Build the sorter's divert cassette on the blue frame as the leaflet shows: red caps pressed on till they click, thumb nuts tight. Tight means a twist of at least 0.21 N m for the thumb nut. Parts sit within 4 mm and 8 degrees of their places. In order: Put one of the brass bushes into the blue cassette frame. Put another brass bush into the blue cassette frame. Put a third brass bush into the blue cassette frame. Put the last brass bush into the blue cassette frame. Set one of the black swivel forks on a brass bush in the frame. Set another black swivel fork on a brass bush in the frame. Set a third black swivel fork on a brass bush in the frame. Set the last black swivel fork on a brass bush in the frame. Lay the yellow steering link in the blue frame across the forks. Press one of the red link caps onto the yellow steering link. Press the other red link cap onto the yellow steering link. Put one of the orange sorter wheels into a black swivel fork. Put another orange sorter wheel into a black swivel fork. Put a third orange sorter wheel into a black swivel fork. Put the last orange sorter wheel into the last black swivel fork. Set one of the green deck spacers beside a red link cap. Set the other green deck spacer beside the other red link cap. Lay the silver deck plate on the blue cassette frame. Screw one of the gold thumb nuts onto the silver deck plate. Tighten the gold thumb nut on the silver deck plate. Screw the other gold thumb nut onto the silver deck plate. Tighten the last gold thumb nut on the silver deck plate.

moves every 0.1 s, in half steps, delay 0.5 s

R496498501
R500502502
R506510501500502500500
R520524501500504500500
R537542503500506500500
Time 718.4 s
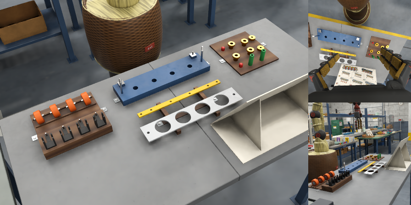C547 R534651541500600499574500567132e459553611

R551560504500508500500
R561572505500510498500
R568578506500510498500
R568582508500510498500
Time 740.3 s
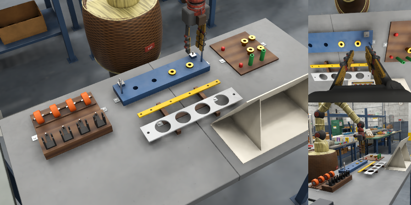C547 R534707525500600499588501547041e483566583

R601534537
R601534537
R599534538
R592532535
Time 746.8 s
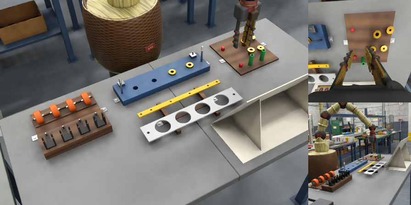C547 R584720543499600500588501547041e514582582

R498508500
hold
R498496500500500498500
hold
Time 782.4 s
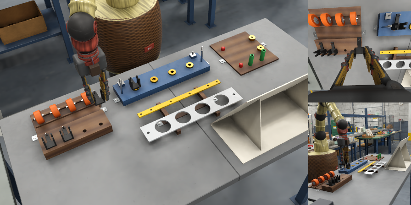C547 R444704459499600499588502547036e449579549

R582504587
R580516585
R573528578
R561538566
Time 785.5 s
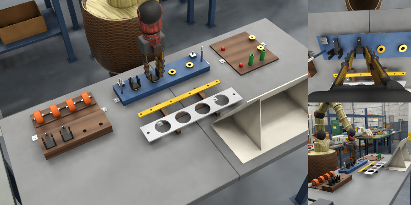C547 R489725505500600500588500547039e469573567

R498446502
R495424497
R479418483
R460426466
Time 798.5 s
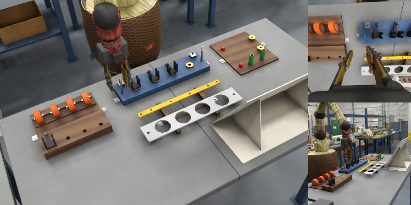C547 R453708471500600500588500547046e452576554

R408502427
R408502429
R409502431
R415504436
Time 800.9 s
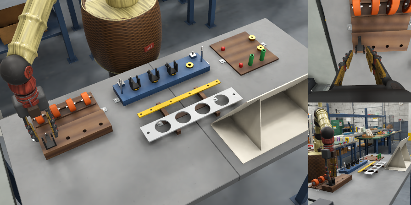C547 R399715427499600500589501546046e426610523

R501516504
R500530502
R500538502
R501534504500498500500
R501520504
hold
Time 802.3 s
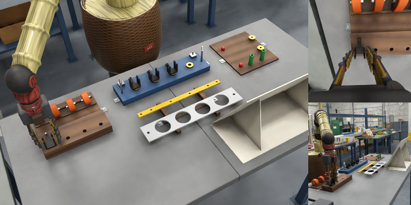C547 R399725427499600500588501547046e426614522

hold
hold
hold
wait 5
R501490504
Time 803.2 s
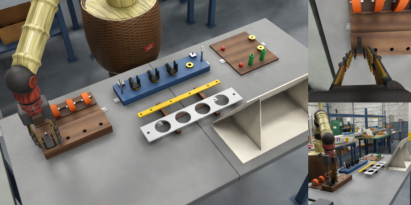C547 R399725427499600500588501547045e426615521

R501478504
R501456504
R503432506
R517418516
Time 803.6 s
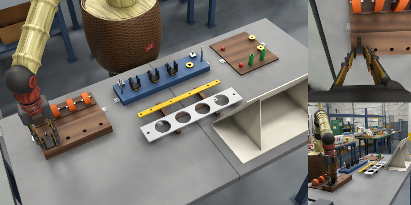C547 R399725427499600500588501547036e426615521

R535416531
R558432546
R574458560
R585480568
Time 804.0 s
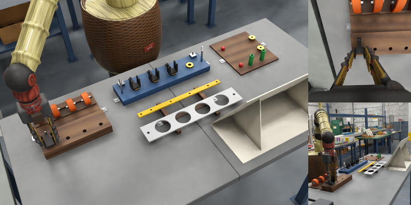C547 R399720427499600500588501547036e426611523

R590488573
R592490575
R592490575
R594490575
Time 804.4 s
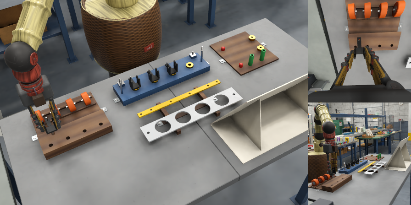C547 R407706433499600499588502547036e433596532

R594490575502500498500
R592490575
R592490575
R592490575
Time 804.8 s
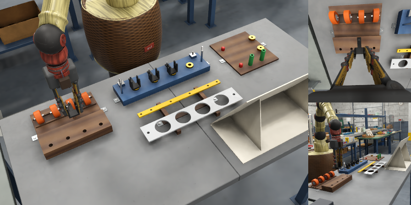C547 R426704448498600499588502547036e442584542

R594490575
R594492575
R592494575
R592496575
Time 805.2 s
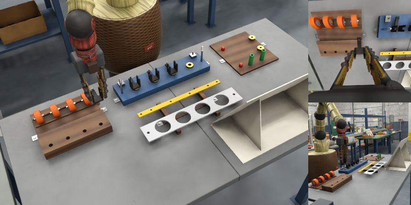C547 R442703460499600499588502547036e448578551

R592494573
R592496575
R594496573
R594498573
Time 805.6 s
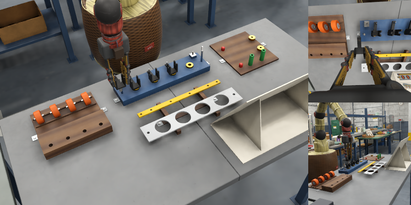C547 R464702477499600499588502547036e458570564

R592498573
R592498575
R592496575
R592504573
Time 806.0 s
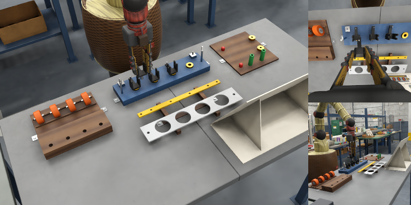C547 R483702492499600499588502547036e464567573

R589514569
R582530562
R569542552
R551548541
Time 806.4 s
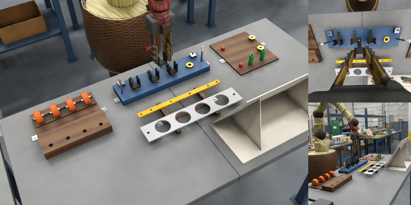C547 R502702506499600499588502547036e470565581

R534546527
R519536515
R507526505500500498500
R500512500
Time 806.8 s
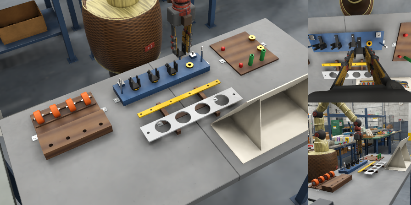C547 R519707520499600499588502547036e477566583

hold
R496498501
hold
hold
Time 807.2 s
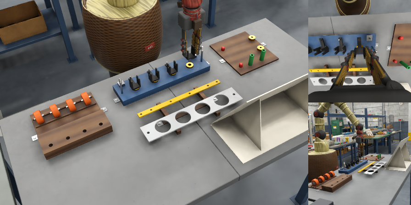C547 R526716525499600500588501547036e482569581

hold
hold
R498496498
R495498497
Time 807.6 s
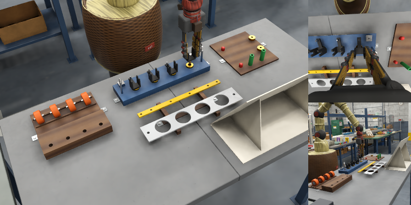C547 R526717525500600499588500547036e482570580

hold
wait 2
R498504502
R498514502
R498524500
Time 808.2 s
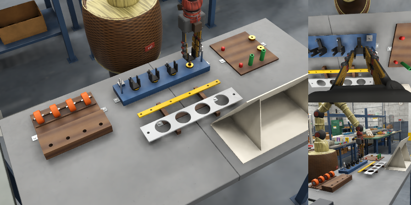C547 R526717525500600499588501547036e482570580

R500528498
R498524500
R498516502
hold
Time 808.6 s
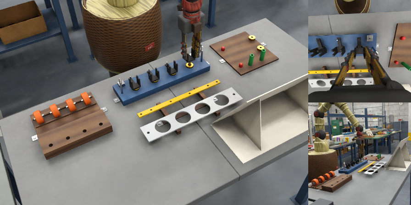C547 R526719525500600499588501547036e483570579

R496498503
R496498501
hold
hold
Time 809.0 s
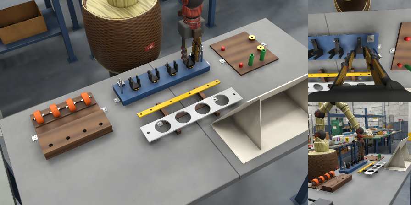C547 R526724525500600500588501547036e485573576

R498498500500500500510
hold
hold
hold
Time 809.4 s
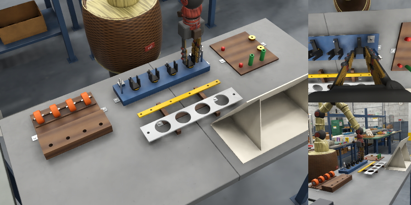C547 R526725525500600499588500547036e485573576

hold
hold
R498490500
R498482500
R498462500
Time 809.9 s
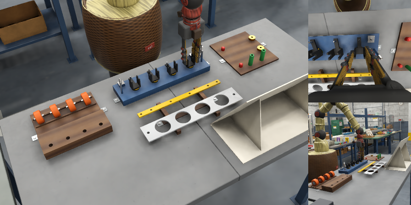C547 R526725525500600500588501547039e485573576

R498442500500498500500
R494428489500488500500
R489430469500468500500
R484454450500450500500
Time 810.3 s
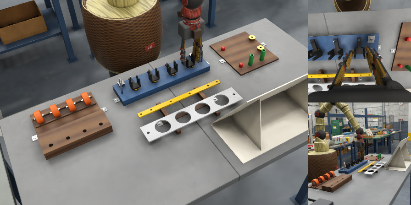C547 R526724525500600499588501547046e485573577

R482488436500438500500
R479516428500428502500
R476528425500424500500
R476528423500422500500
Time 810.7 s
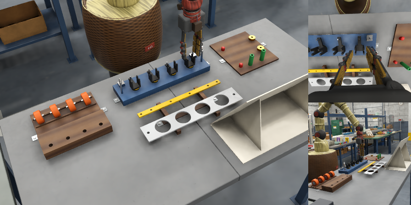C547 R526713523500600499585501552046e480567582

R474526425498420500500
R476526425498420500500
R477526427498422500500
R479526430498426500500
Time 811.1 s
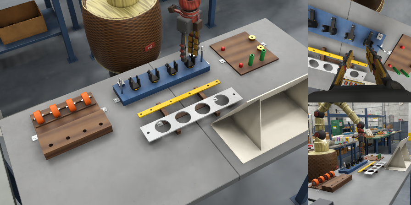C547 R522711510500600499554501584046e480571573

R481522438498434498500
R484522450498448498500
R489524465496462501500
R493526479496476501500
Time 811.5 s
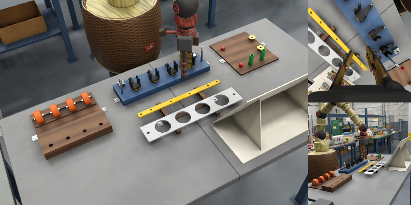C547 R518718495500600500501500600046e481577561

R497520492
R498510500
R499502504
R501498504500500500500
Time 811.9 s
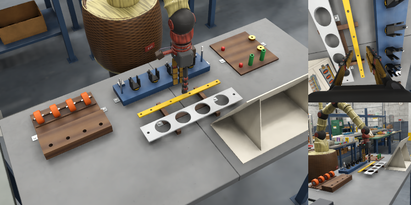C547 R514723482500600500459500591046e481583553

hold
hold
hold
hold
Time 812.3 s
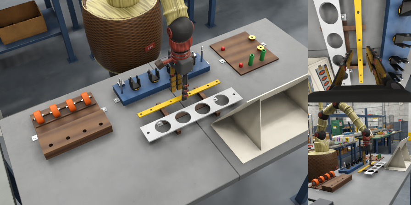C547 R513727480500600499453501588046e482585551

hold
R501496504
hold
hold
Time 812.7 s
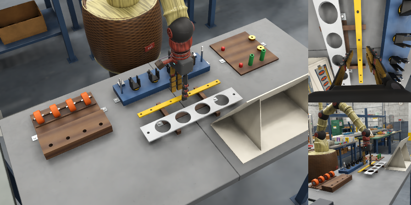C547 R514727480500600499453501588046e482585551

hold
R498502502500500500486
R498510502
R500522502
R502526502
R500522502
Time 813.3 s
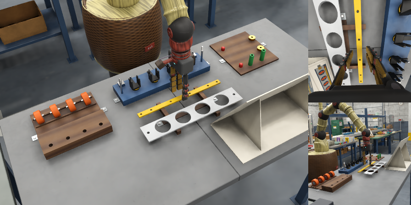C547 R514727480500600499453501588046e482585551

R500512502
hold
hold
hold
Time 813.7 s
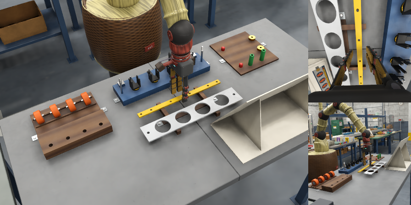C547 R514730480500600499453501588046e482587550

R498496502500500500480
hold
hold
hold
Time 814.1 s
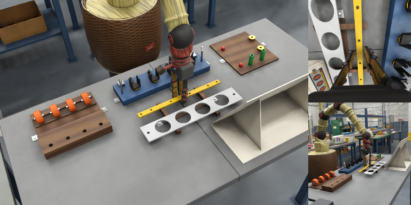C547 R514733480500600499453501588032e483589548

hold
hold
hold
hold
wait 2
